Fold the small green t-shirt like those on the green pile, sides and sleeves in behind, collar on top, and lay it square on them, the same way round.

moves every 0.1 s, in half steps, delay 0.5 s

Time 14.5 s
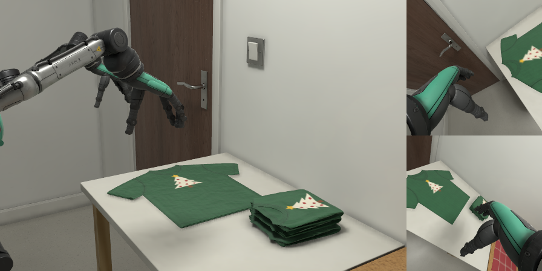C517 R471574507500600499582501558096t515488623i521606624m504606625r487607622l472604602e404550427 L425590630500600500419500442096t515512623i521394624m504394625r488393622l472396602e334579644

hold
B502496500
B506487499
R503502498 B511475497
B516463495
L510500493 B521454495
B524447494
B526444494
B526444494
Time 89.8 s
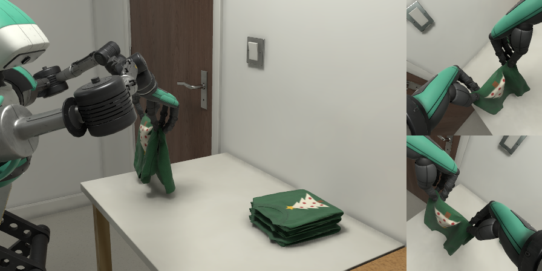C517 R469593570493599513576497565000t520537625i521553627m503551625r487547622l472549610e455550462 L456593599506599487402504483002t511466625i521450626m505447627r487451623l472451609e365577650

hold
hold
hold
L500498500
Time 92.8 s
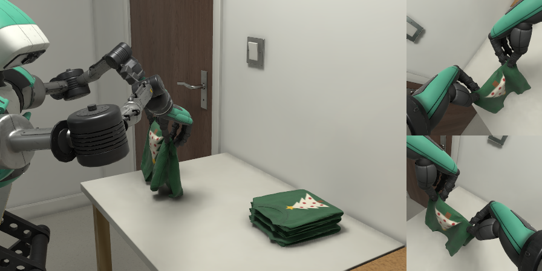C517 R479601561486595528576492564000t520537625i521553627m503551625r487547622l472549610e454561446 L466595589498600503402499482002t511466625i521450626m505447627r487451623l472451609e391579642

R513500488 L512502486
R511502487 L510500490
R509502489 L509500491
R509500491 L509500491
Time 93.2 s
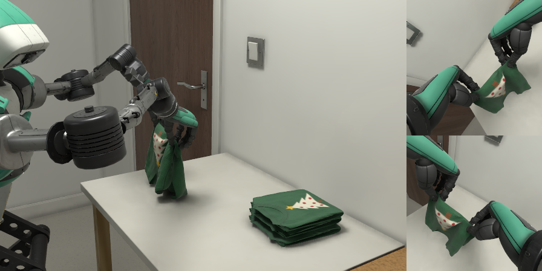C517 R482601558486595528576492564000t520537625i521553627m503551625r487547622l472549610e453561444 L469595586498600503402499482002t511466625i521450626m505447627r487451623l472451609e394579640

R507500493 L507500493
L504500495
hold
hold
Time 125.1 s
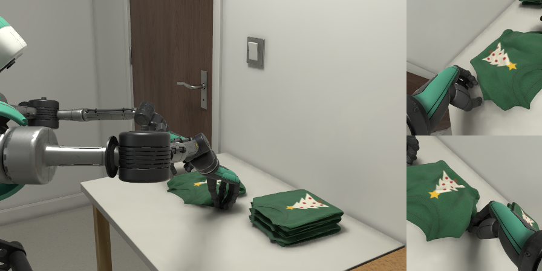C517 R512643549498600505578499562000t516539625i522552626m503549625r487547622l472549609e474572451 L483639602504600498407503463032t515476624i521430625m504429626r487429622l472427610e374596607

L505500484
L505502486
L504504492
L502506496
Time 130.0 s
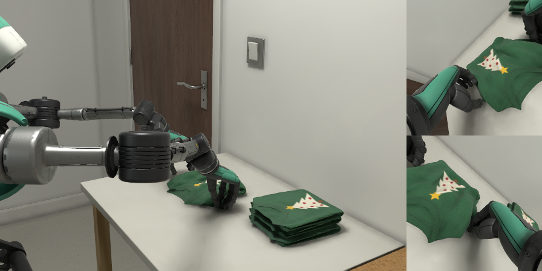C517 R512642549498600505578499562000t516539625i522552626m503549625r487547622l472549609e474572451 L483633596506600499406505467042t515481625i521424625m504425626r487425622l472423610e374594607

L497530482501502494500
L497534490502502496500
L499528496
L500520500
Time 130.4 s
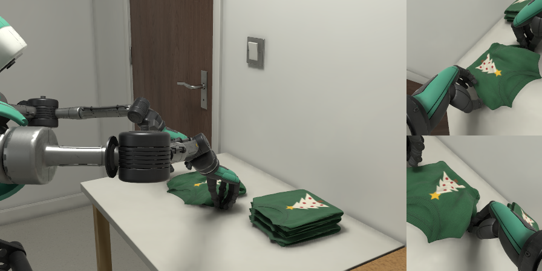C517 R512643549498600505578499562000t516539625i522552626m503549625r487547622l472549609e474572451 L482632590509600500406508467040t515481624i521426625m504425626r487425622l472423610e373595607

L500514500
L500514500
hold
hold
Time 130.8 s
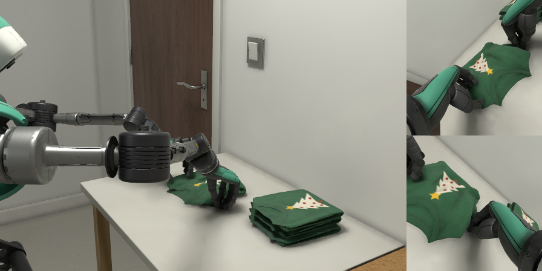C517 R512643549498600505578499562000t516539625i522552626m503549625r487547622l472549609e474572451 L481639587512599501406512469040t515481624i521426625m504425626r487425622l472423610e372599607

hold
L500506500t500498500i500503500m500503500r500503500l500501500
L500508500t500496500i500505500m500505500r500505500l500504500
Lm500505500r500505500
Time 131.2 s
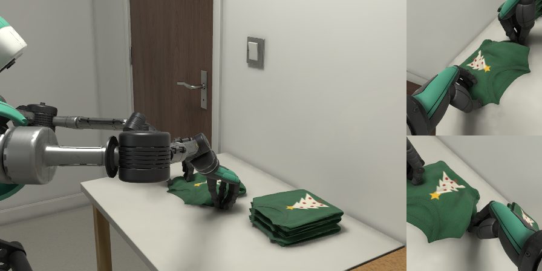C517 R512642549498600505578499562000t516539625i522552626m503549625r487547622l472549609e474572451 L481641587512599501406512469040t515481624i521426625m504425625r487425622l472423610e371600606

L500508500498500501500t500496500i500505500m500505500r500505500l500504500
Lt500497500i500505500m500505500r500505500l500504500
Lt500497500i500505500m500505500r500505500l500504500
Lt500497500i500505500m500505500r500505500l500505500
Lt500496500i500506500m500505500r500505500l500505500
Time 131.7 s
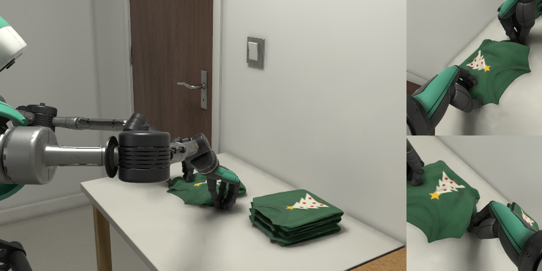C517 R512642548498600505578499562000t516539625i522552626m503549625r487547622l472549609e474572451 L481641587513599501406513469033t515478624i521430625m504429625r487430622l472427610e371600606

Li500506500m500505500r500505500l500506500
Lt500496500i500506499m500505500r500505500l500506500
Lt500496500i500507499m500504500r500505500l500506500
Lt500495500m500504500r500506500l501506500
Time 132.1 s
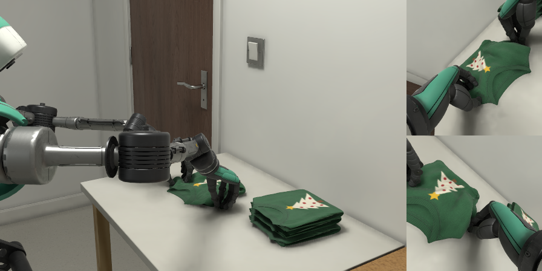C517 R512642548498600505578499562000t516539625i522552626m503549625r487547622l472549609e474572451 L482641587513599501406513469025t515475624i521435626m504434625r487436622l472432610e371600606

Lt500495500i500505500m500504500r500506500l501506500
Lt500494500i499506500m500504500r500506500l500506500
Lt500494500i499506500m500505501r500506500l500506500
Lt500493499i500508499m500505500r500506499l500506499
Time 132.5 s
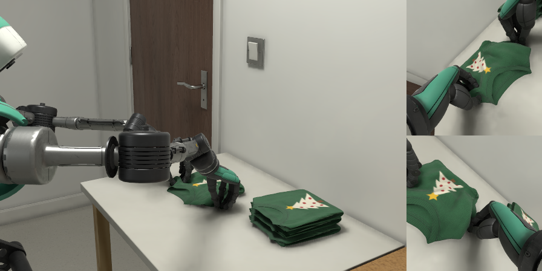C517 R512642548498600505578499562000t516539625i522552626m503549625r487547622l472549609e474572451 L482641587513599501406513469017t515472624i521441626m504438625r487442622l472439610e371600606

Lt501492499i500509498m500505500r500505499l500505499
Lt501496499i500509497m500500499
Lt502483495i499510496m501504498r501501500l500501500
Lt503470488i498516493m501508496r501501500
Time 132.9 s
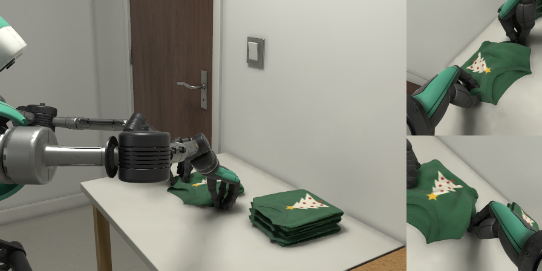C517 R512642548498600505578499562000t516539625i522552626m503549625r487547622l472549609e474572451 L482641587513599501406513469011t514469625i521444627m504441626r487449622l472447610e371600606

Lt505461481i497520490m501511495
Lm500510496
Lm500510496
hold
L498508501
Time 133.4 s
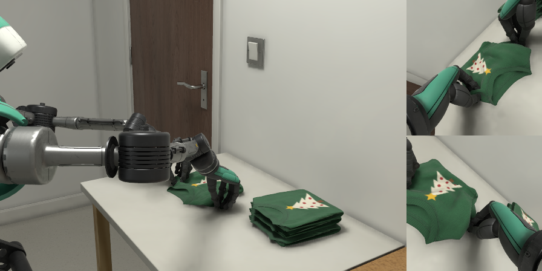C517 R512642548498600505578499562000t516539625i522552626m503549625r487547622l472549609e474572451 L482641587513599501406513469007t515467625i522448626m504443625r487451622l472451609e371600606

L498494501500500500500e501490504
L501478502
L507464503500502497500i497521490
L510454503501504494500r500503499
L514452505501504494500
L519452506502502496500t505464483
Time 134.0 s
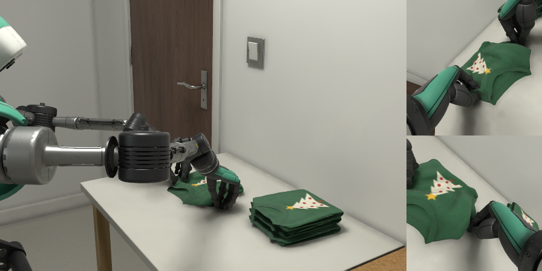C517 R512643548498600505578499562000t516539625i522552626m503549625r487547622l472549609e474572451 L481640587513599501406513469004t515465624i522448626m504444625r487450623l472451609e371599607

L525452507501502494500
L529456506503504493500
L534462510503504493500i498523489m501510495
L538468512503504493500m501511495
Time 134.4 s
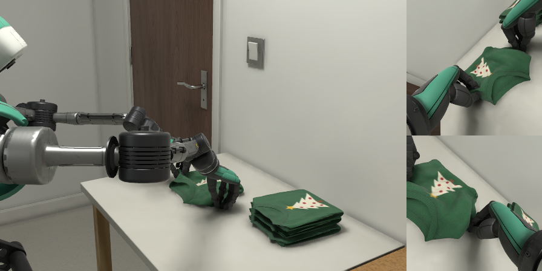C517 R512642549498600505578499562000t516539625i522552626m503549625r487547622l472549609e474572451 L483633587516599501406515471003t515464624i521447626m504445625r487451623l472451609e372596608

L541474512501502494500
L544480513501502494500t504464482e528484487
L544486513503502493500
L544490513503502493500
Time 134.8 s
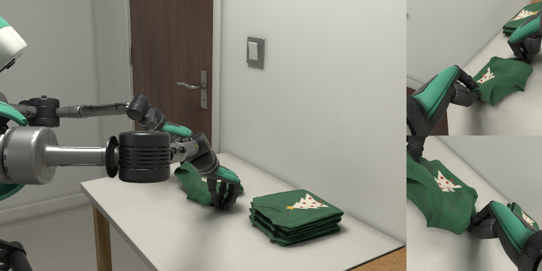C517 R512642549498600505578499562000t516539625i522552626m503549625r487547622l472549609e474572451 L490622589520598502406520474003t515463624i521446626m504444625r487451623l472451609e376593606

L538496512501502494500
L531498509
L519500506500502497500
hold
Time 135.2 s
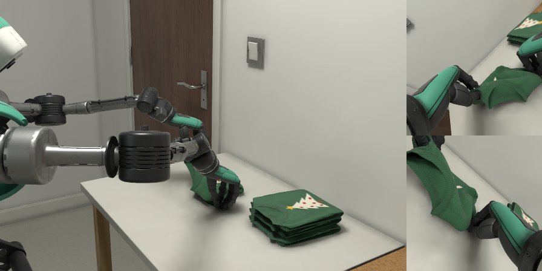C517 R512642549498600505578499562000t516539625i522552626m503549625r487547622l472549609e474572451 L498618592524597503406524475003t516463624i522446626m504444625r487451623l472451609e382590604

hold
hold
hold
hold
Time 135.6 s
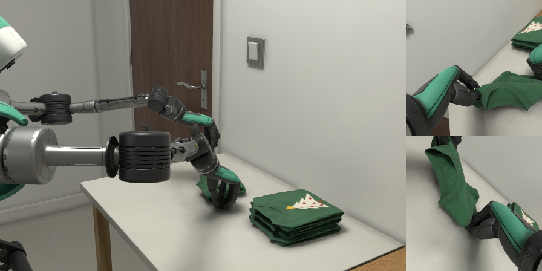C517 R512643549498600505578499562000t516539625i522552626m503549625r487547622l472549609e474572451 L506617594527596503406527477003t516463624i522447626m504444626r487451623l472451609e387589600

L485504503501498502500
L470508507500498503500
L461512508498498504500
L457514509499498506500
L454520508499498506500
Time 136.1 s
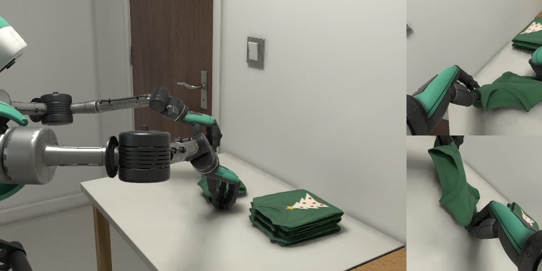C517 R512643549498600505578499562000t516539625i522552626m503549625r487547622l472549609e474572451 L506617594528596503407527477003t516463624i522447626m504444626r487451623l472451609e387589600

L453522510497496507500
L453526510497496507500
L453530507497498507500
L455534506497498507500e465504516
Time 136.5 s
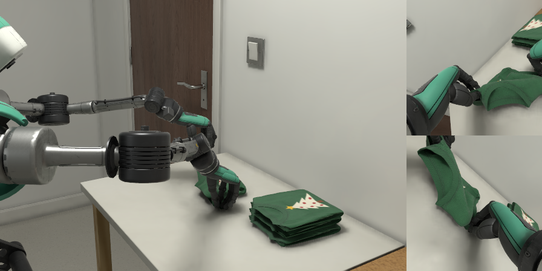C517 R512643549498600505578499562000t516539625i522552626m503549625r487547622l472549609e474572451 L498619596525597503406525476003t516463624i522447626m504444625r487451623l472451609e381591604

L458536503499496508500
L464536501499496508500
L470536499497498507500
L476536500499498506500
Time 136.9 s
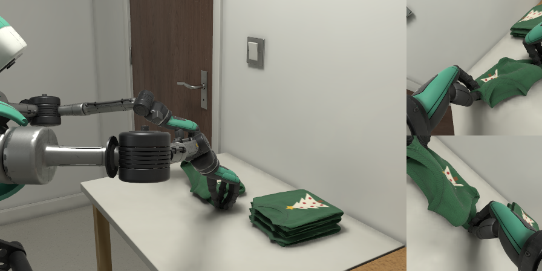C517 R512643549498600505578499562000t516539625i522552626m503549625r487547622l472549609e474572451 L488625597521598502406521473003t516463624i522447626m504444625r487451623l472451609e372594608

L479534498499498506500
L483530497499498506500
L489524498498498504500
L494516499
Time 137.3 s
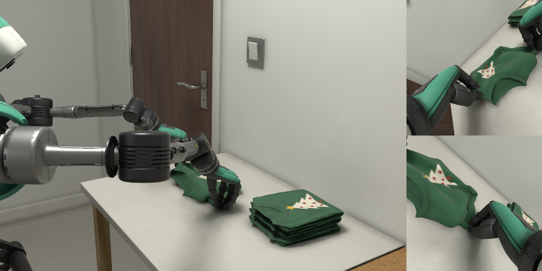C517 R512643549498600505578499562000t516539625i522552626m503549625r487547622l472549609e474572451 L480632598516599502406516471003t516464624i522447626m504444625r487452622l472451609e366595610

hold
hold
hold
L498504501t504465483i497522490
